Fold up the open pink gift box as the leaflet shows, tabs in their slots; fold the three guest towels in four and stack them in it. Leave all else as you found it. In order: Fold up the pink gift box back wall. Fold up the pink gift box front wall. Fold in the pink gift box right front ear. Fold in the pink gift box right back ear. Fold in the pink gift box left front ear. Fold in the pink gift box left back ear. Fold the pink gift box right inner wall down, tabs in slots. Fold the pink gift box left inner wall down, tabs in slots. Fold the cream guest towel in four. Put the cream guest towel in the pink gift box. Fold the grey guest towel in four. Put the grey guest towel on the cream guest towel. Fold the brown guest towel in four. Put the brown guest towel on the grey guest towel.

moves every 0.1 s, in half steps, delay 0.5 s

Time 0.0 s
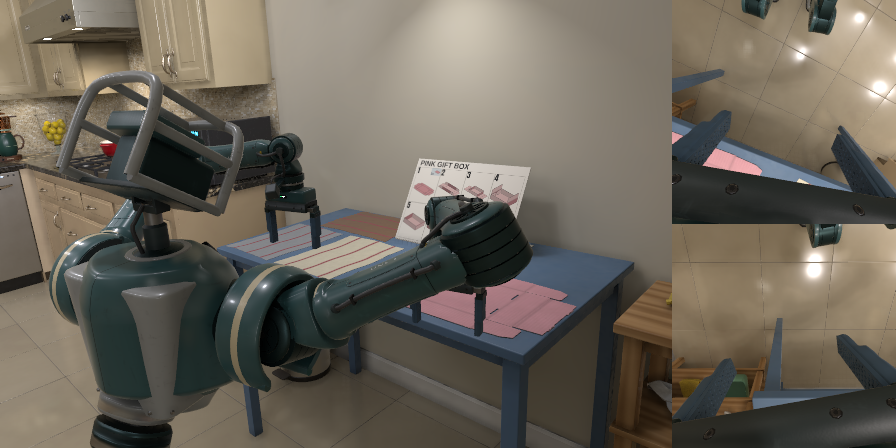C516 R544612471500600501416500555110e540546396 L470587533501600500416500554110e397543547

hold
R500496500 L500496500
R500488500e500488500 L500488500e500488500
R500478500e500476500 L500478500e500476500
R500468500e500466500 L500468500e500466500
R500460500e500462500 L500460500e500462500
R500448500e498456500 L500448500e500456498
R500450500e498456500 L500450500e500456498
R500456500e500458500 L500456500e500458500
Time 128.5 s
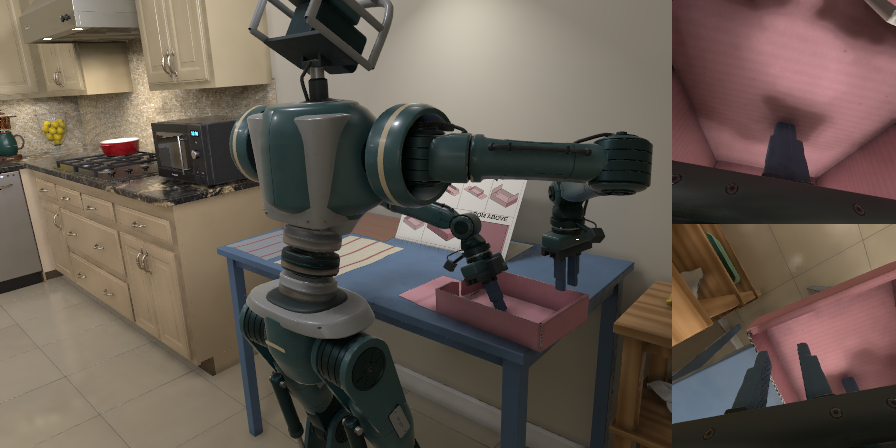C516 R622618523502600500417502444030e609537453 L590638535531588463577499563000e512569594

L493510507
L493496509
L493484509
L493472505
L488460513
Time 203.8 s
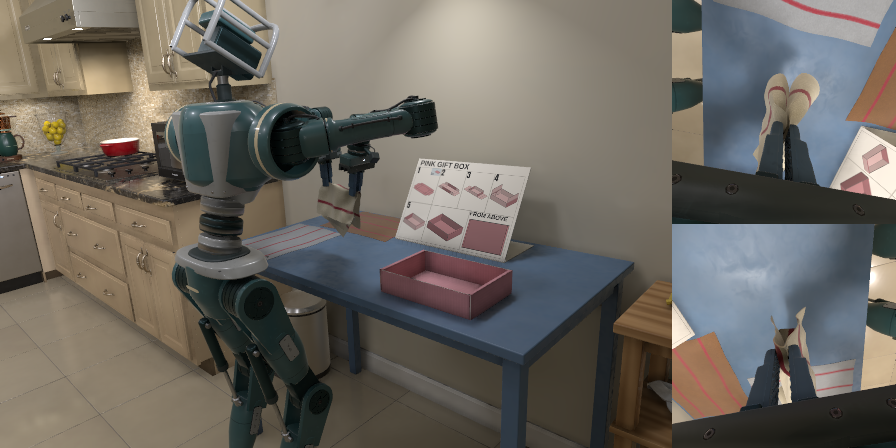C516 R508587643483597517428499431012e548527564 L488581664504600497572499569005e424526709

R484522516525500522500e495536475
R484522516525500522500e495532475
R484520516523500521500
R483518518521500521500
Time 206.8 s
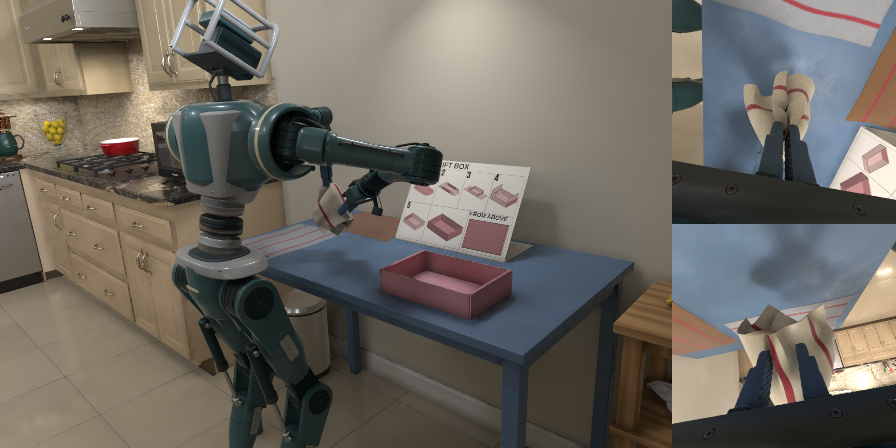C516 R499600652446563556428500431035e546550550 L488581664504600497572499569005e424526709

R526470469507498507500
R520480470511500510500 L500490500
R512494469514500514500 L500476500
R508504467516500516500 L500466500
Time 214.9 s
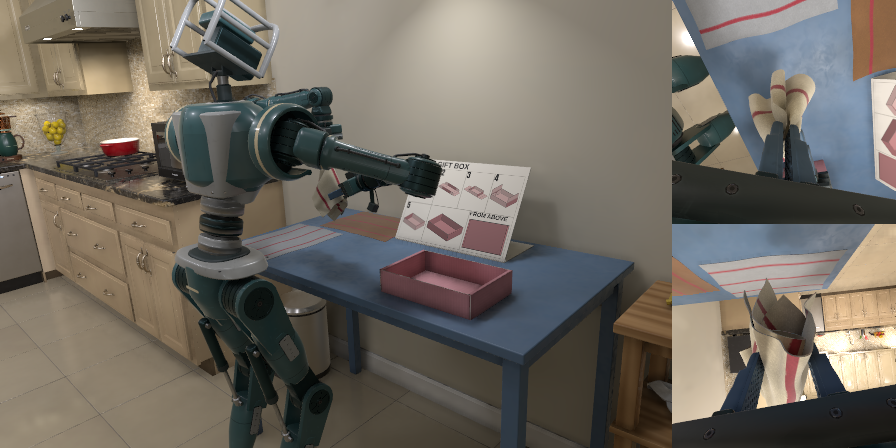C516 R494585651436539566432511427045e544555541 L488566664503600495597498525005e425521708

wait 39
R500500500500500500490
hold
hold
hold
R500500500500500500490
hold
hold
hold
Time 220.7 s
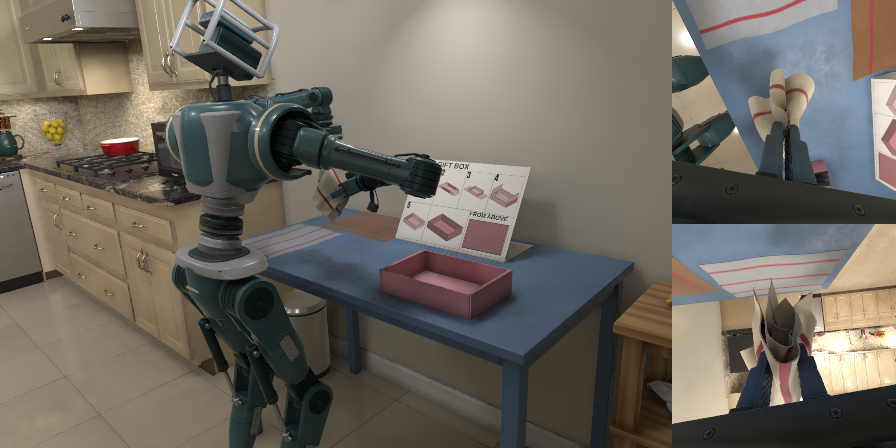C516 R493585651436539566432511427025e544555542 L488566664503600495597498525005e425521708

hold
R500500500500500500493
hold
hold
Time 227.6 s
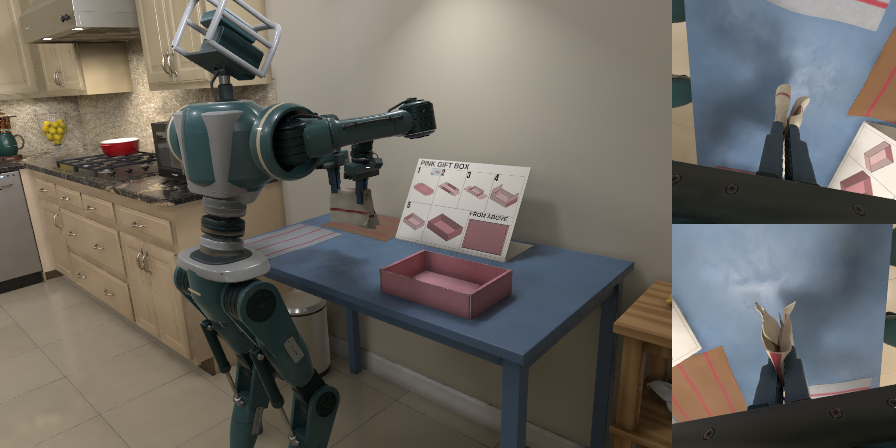C516 R514592643494600507428500431004e549525572 L495588663506600493573500569005e429531705

B500469499
B500466500
B500464500
B500463500
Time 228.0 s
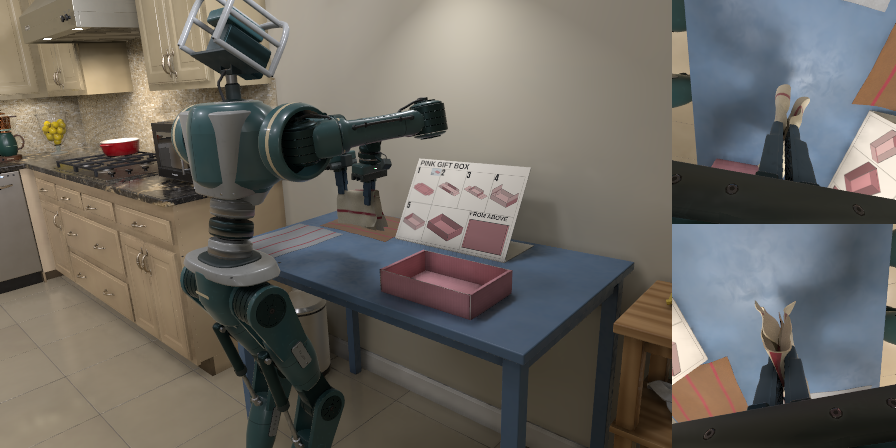C516 R521592637494600507428500431004e556525565 L502588657506600493572500569005e436531698

B500463500
B500462500
B500461500
B500460499
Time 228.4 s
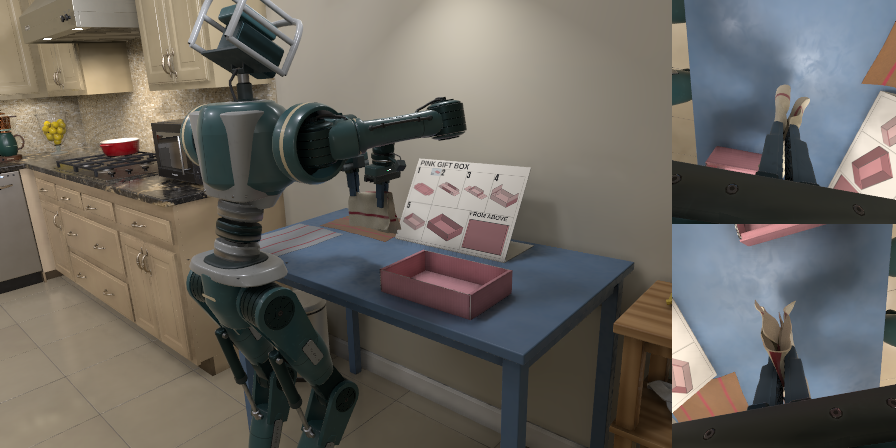C516 R530592626494600507428500431004e566525554 L511588646506600493573500569005e446531688

B500461499
B500462500
B500463500
B500464500
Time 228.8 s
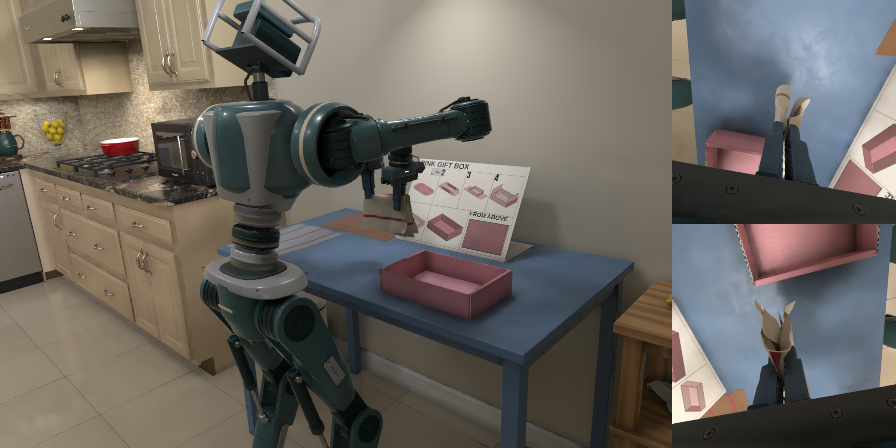C516 R542592615494600507428500431004e578525542 L523588635506600493573500569005e457531676

B500465500
B500467500
B500469500
B500472500
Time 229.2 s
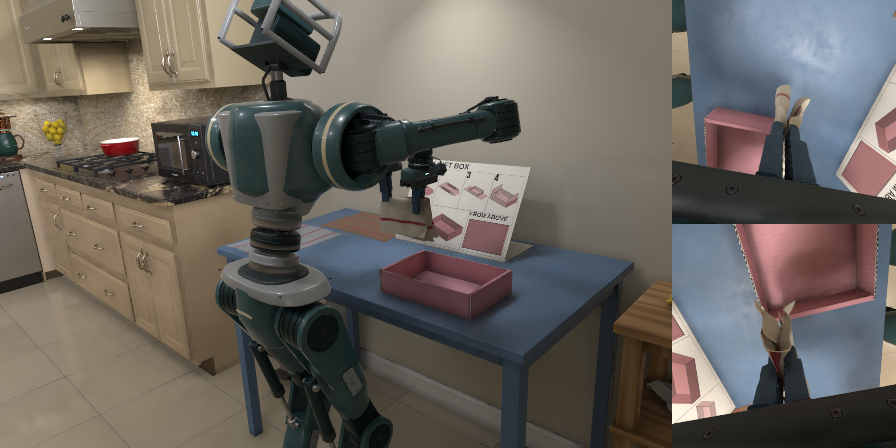C516 R555592601494600507427500431004e589525530 L536588621506600493573500569005e469531664

B501475500
B501478499
B500481499
B499484500
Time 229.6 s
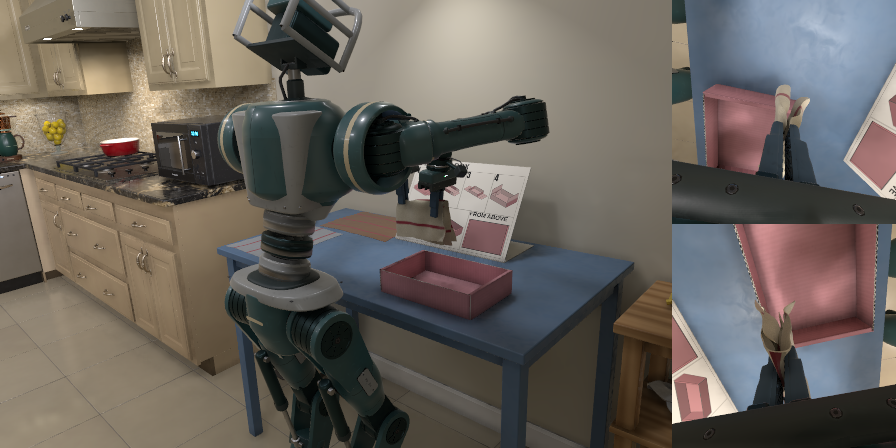C516 R565592590494600507427500431004e599525519 L546588610506600493573500569005e479531653

B500487500
B500490500
B500494500
hold
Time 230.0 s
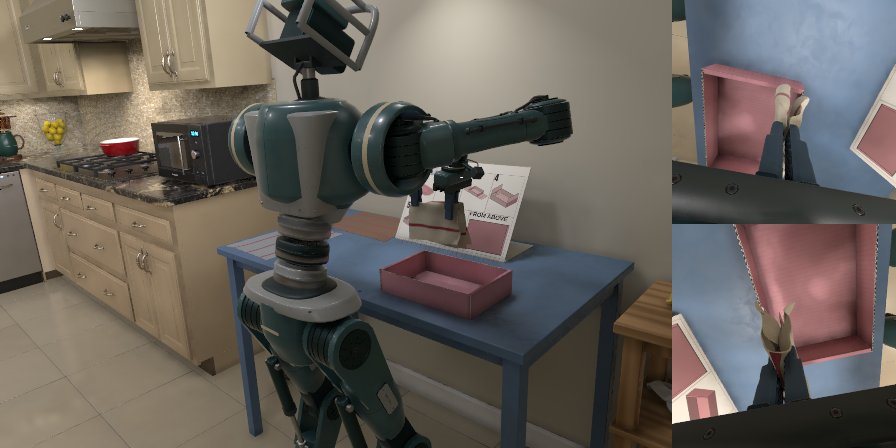C516 R571593584494600507427500431004e606525512 L552588604506600493573500569005e486531646

hold
hold
hold
hold
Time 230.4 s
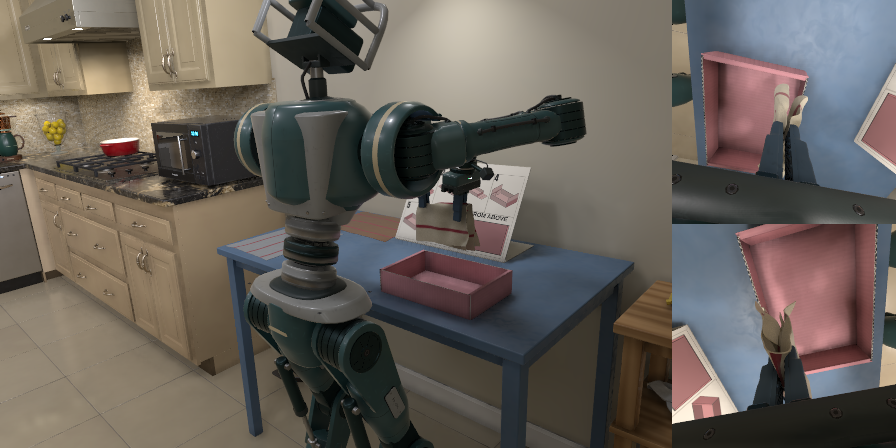C516 R575593580494600507427500431004e609525509 L556588600506600493573500569005e489531643

R500500500 L500500500
hold
hold
hold
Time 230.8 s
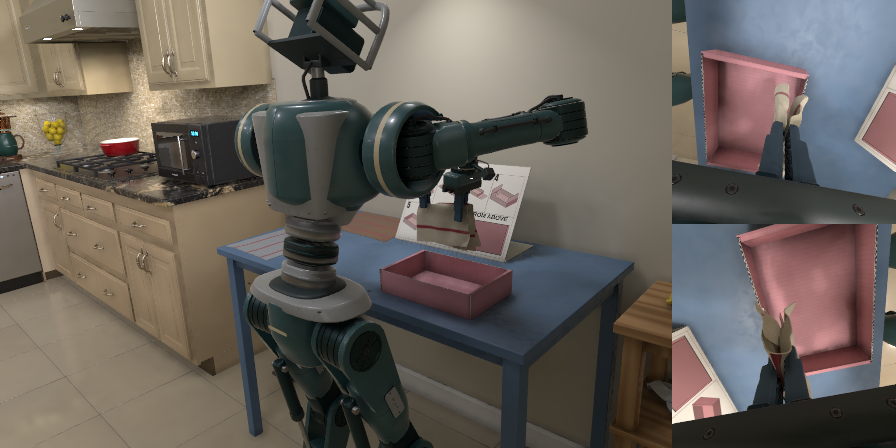C516 R575592580494600507427500431004e609525509 L556588600506600493573500569005e489531643

hold
hold
hold
hold
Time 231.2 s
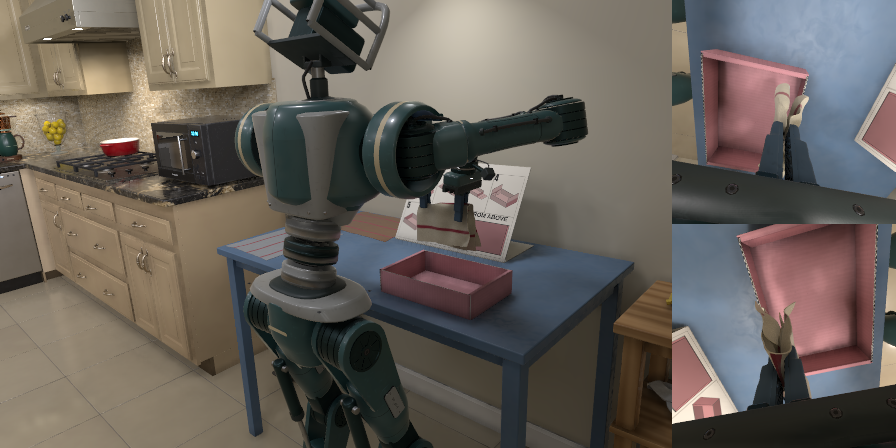C516 R575592580494600507427500431004e609525509 L556588600506600493573500569005e489531643

R507518481 L506516483
R515536464 L513534465
R518544456 L518544456
R517544460 L517544460502498500500
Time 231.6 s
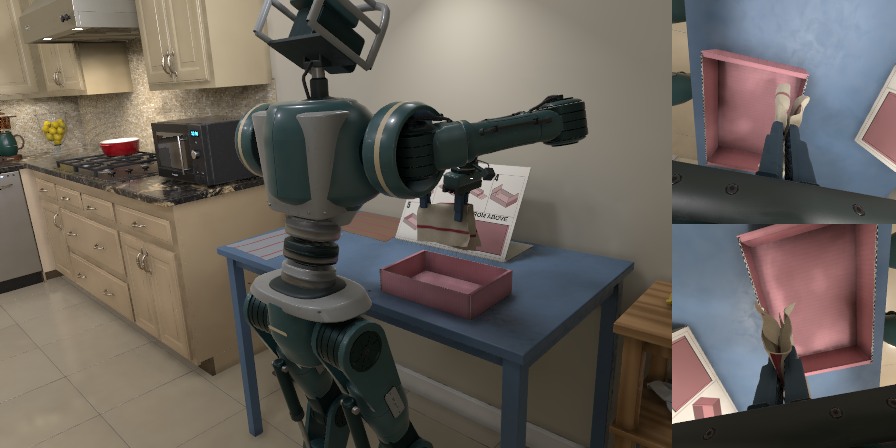C516 R575593580494600507427500431004e609525509 L556588600506600493573500569005e489531643

R509548475502500498500 L509548477504498497500
R503552492505500495500 L505552495505500493500
R505546505505500493500 L505546505505500493500
R511534510505500493500 L509534511507498493500
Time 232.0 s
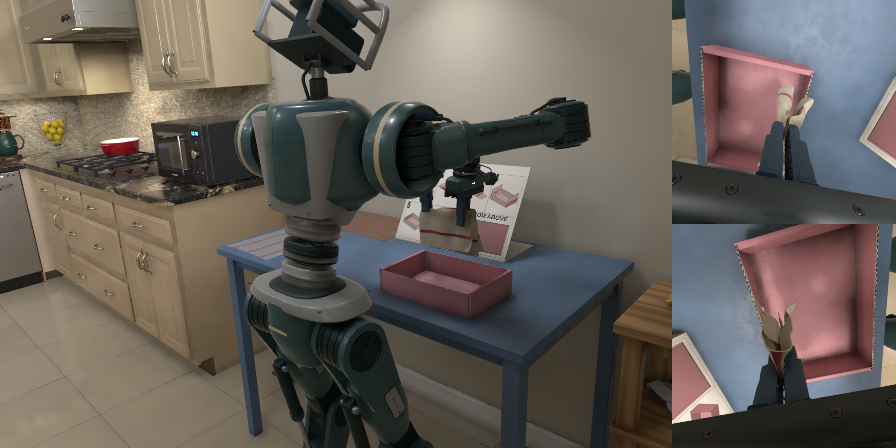C516 R577597575494600507427500431004e610528503 L558592595506600493573500568005e494534640

R513528512507502493500 L513528512507498493500
R511528510507502493500e499508504 L511528511507498493500
R504526503505500493500e499506504 L503526504507500493500
R495520495505500493500e500508498 L495522495507500493500
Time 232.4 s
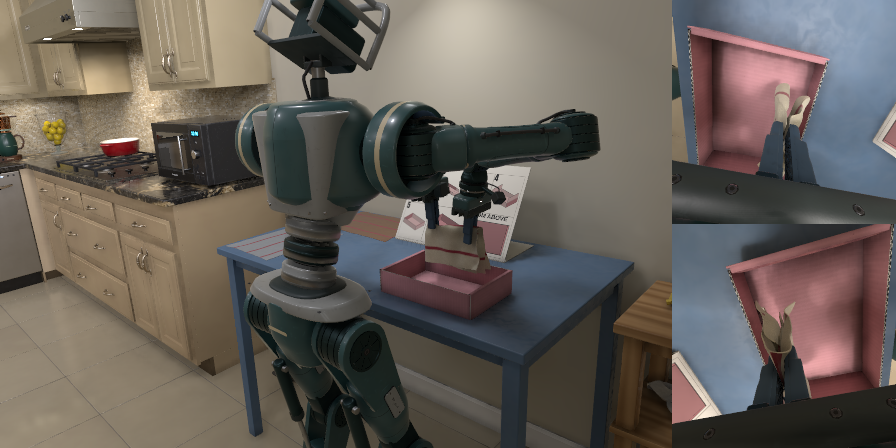C516 R579608571496600509427504431004e611533501 L560603591509600496573496569005e496540639

R489518489507502493500e501508492 L487520490507498495500
R489516489507502493500 L487518488507498493500
R488514486505500495500 L484516486507500493500
R484512484505500495500 L480516483505500495500e502500498
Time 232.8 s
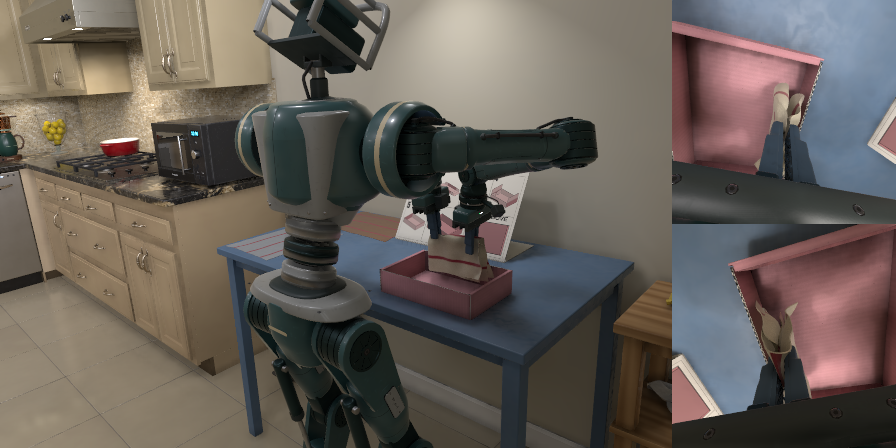C516 R581614574502599514427511432004e611536502 L562609594514599501571489569005e496542638

R480512483505502495500 L478516481504500497500e502502498
R480512483505502495500 L478516481504500497500
R482514483505500495500 L478520481505498495500
R482518482505500495500 L478524481505498495500
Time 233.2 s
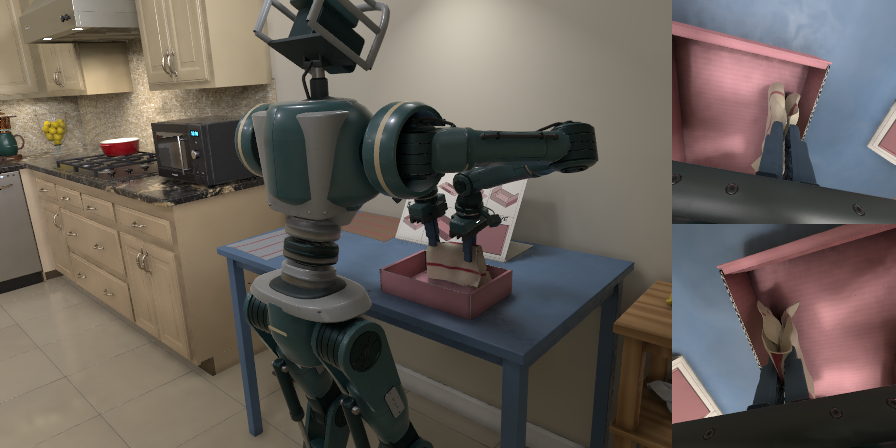C516 R579618571507598518427517433004e611538501 L560614591519598506570482569005e496544638

R482518482505500495500 L478524481505500495500
R484518484505502495500 L478526481504500497500
R484520484505502495500 L480526483506498497500
R486520486505500495500 L482528485507498495500
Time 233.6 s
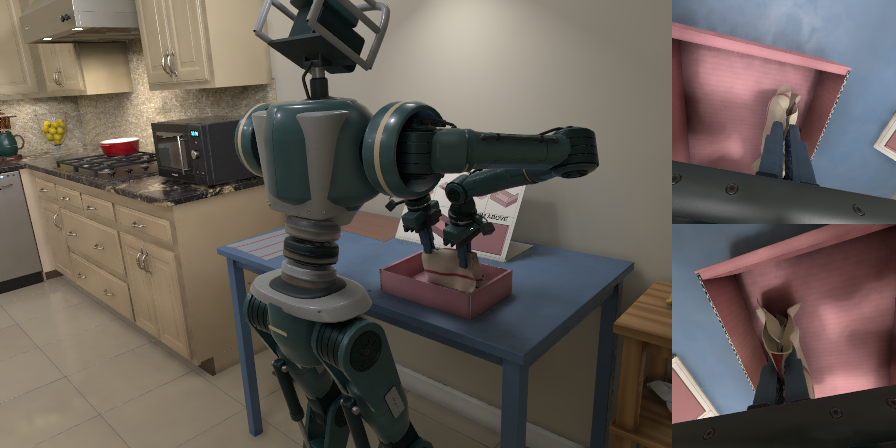C516 R575621568510597522428522435004e610540499 L555617587522597509569478568005e497546637

R487520488505500495500 L482528483505500495500
R487520488505500495500 L482528485505500495500
R489520489 L485526488
R491518491502500498500 L487524490502500498500
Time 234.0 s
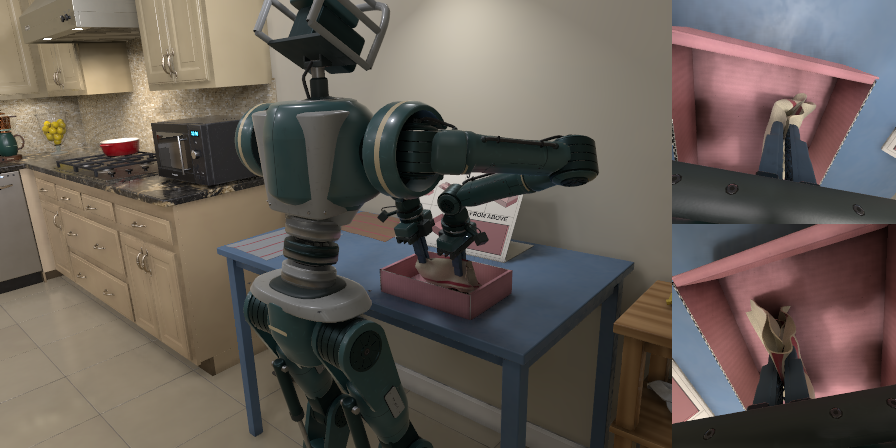C516 R571625564514596525428528436004e610545499 L551622583526596512568473568005e497550636

R493518493 L489524492502500498500
R495516493500502498500 L491522493
R497510496 L495514495502498500500
R499504496500500498500
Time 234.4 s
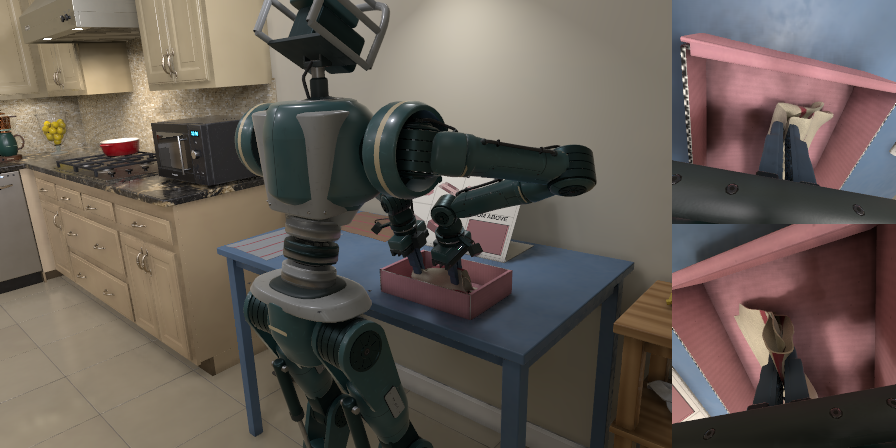C516 R568629562518594529430532437004e609549498 L547628579530594516567467567005e498555634

hold
hold
R502500500
R502500500500500500510 L498500500500500500510
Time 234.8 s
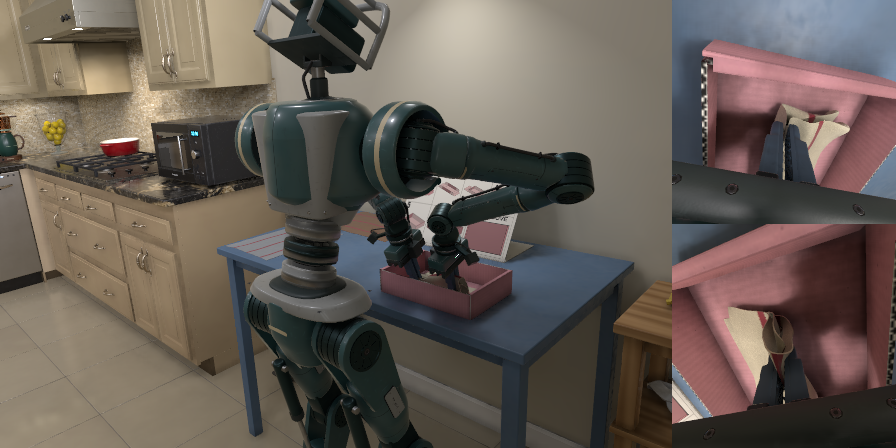C516 R567633560519594529430534437004e608552499 L545633577531594517566466567005e498559632

R500500498500500500505 L496500499500500500504
R497500496500500500507 L494500497500500500507
R495500495 L495500495
R495500495500500500507 L495500493500500500513
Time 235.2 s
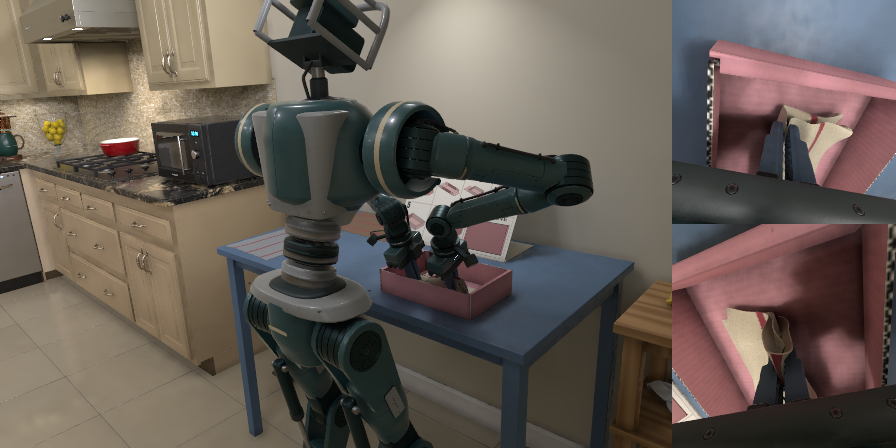C516 R566633560519594530430534437004e608552498 L545633577531594517566466567005e498559632

R495500495 L495500493
R493498493 L495498495500500502500
R489490489496500503500e504488501 L493492495497500504500e506488503
R488484484493500507500 L491484495493502507500e501484506
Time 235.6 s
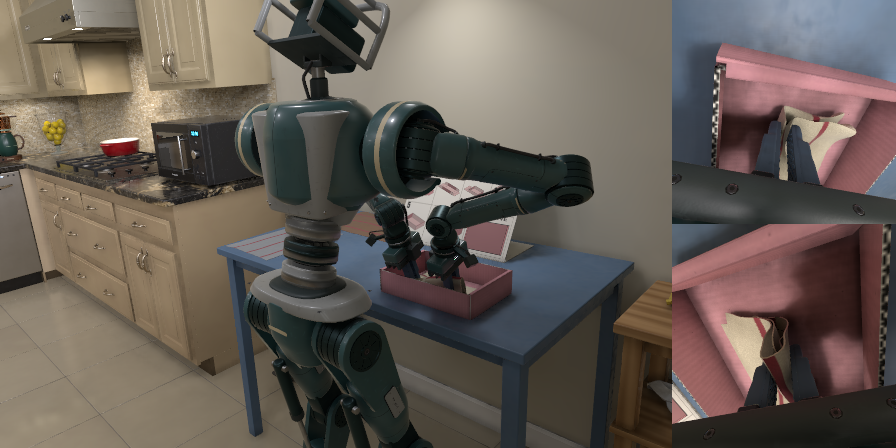C516 R566633559519594530430534437015e608552498 L544633577531594517566466567015e498559632

R486480484493500509500 L489480494493502509500
R488478482491498509500 L489478494493500509500
R490474485491498509500 L491474495491500509500
R490470487490500511500 L490470497490502511500
